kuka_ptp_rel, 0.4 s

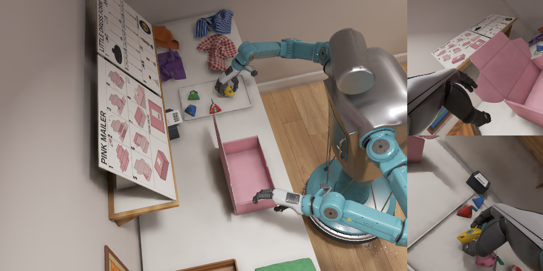R joints 39 54 -7 118 51 -86 23, 541 -354 838, 1 0 -100, 100 8 1, 38, tips 15 18 125, 21 70 125, 4 72 125. L joints 78 98 -55 131 72 -23 26, 527 309 992, 52 -24 -82, -74 35 -57, 66, tips 15 -7 125, 21 -87 126, 4 -87 125. Torso joints 158. Base. Camera 681 882 2213, 1 -59 -80, -98 15 -12

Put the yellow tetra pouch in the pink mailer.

R: PTP_REL {A1 5.61, A2 0.46, A3 -0.41, A4 0.02, A5 2.75, A6 -4.51, A7 0.58}
R: GRIP(21.5)
R: SET_thumb({thumb_x 0.4, thumb_y 2.6, thumb_z -0.5})
R: SET_index({index_x 0.3, index_y -2.6, index_z -0.4})
R: SET_middle({middle_x -0.2, middle_y -1.9, middle_z -0.3})
L: GRIP(66.2)
